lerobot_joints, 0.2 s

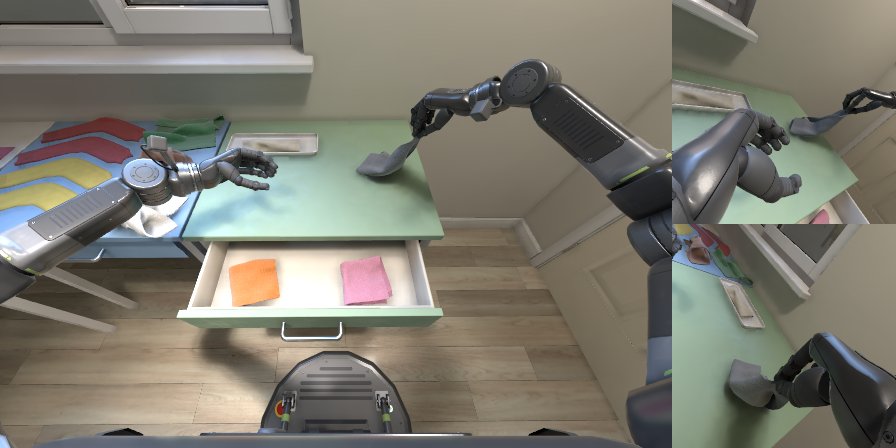R joints 84 47 -68 77 97 -50 -20, 651 -206 942, 18 22 -96, 70 65 28, 0, tips 13 44 124, 19 53 126, 4 61 123, -13 52 122, -28 54 109. L joints 61 61 -65 97 139 -29 4, 532 157 911, -13 -92 -37, -99 16 -4, 43, tips 15 -18 124, 21 -76 125, 4 -76 125, -13 -76 122, -28 -78 110. Torso joints 216. Base. Head 0 48. Camera 130 0 1291, 58 0 -82, 0 -100 0
{"right_j1.pos": 84.5, "right_j2.pos": 46.8, "right_j3.pos": -67.8, "right_j4.pos": 77.1, "right_j5.pos": 97.2, "right_j6.pos": -50.0, "right_j7.pos": -20.2, "right_grip.pos": 0, "right_thumb_x.pos": 12.8, "right_thumb_y.pos": 44.3, "right_thumb_z.pos": 123.6, "right_index_x.pos": 19.0, "right_index_y.pos": 53.3, "right_index_z.pos": 126.4, "right_middle_x.pos": 3.7, "right_middle_y.pos": 61.4, "right_middle_z.pos": 123.3, "right_ring_x.pos": -12.6, "right_ring_y.pos": 51.8, "right_ring_z.pos": 122.0, "right_little_x.pos": -27.6, "right_little_y.pos": 54.0, "right_little_z.pos": 109.3, "left_j1.pos": 61.1, "left_j2.pos": 61.4, "left_j3.pos": -64.6, "left_j4.pos": 96.7, "left_j5.pos": 138.6, "left_j6.pos": -28.8, "left_j7.pos": 3.9, "left_grip.pos": 44, "left_thumb_x.pos": 15.1, "left_thumb_y.pos": -18.0, "left_thumb_z.pos": 124.2, "left_index_x.pos": 21.0, "left_index_y.pos": -75.5, "left_index_z.pos": 125.4, "left_middle_x.pos": 4.0, "left_middle_y.pos": -75.5, "left_middle_z.pos": 125.1, "left_ring_x.pos": -12.5, "left_ring_y.pos": -76.1, "left_ring_z.pos": 122.0, "left_little_x.pos": -27.7, "left_little_y.pos": -78.2, "left_little_z.pos": 109.5, "t1.pos": 215.5, "forward.pos": 0.0, "left.pos": 0.0, "turn_left.pos": 0.0, "pan.pos": 0.0, "tilt.pos": 47.9}

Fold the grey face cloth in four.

{"right_j1.pos": 87.6, "right_j2.pos": 45.5, "right_j3.pos": -68.9, "right_j4.pos": 78.6, "right_j5.pos": 94.0, "right_j6.pos": -51.9, "right_j7.pos": -13.3, "right_grip.pos": 0, "right_thumb_x.pos": 16.9, "right_thumb_y.pos": 62.6, "right_thumb_z.pos": 115.5, "right_index_x.pos": 19.3, "right_index_y.pos": 37.2, "right_index_z.pos": 120.5, "right_middle_x.pos": 3.7, "right_middle_y.pos": 61.2, "right_middle_z.pos": 123.2, "right_ring_x.pos": -12.6, "right_ring_y.pos": 51.8, "right_ring_z.pos": 122.0, "right_little_x.pos": -27.7, "right_little_y.pos": 54.1, "right_little_z.pos": 109.3, "left_j1.pos": 60.5, "left_j2.pos": 60.9, "left_j3.pos": -64.0, "left_j4.pos": 96.3, "left_j5.pos": 139.4, "left_j6.pos": -28.7, "left_j7.pos": 3.6, "left_grip.pos": 44, "left_thumb_x.pos": 15.0, "left_thumb_y.pos": -18.2, "left_thumb_z.pos": 124.2, "left_index_x.pos": 21.0, "left_index_y.pos": -75.4, "left_index_z.pos": 125.4, "left_middle_x.pos": 4.0, "left_middle_y.pos": -75.5, "left_middle_z.pos": 125.1, "left_ring_x.pos": -12.5, "left_ring_y.pos": -75.9, "left_ring_z.pos": 122.0, "left_little_x.pos": -27.7, "left_little_y.pos": -78.8, "left_little_z.pos": 109.6, "t1.pos": 215.5, "forward.pos": 0.0, "left.pos": 0.0, "turn_left.pos": 0.0, "pan.pos": -0.1, "tilt.pos": 48.0}
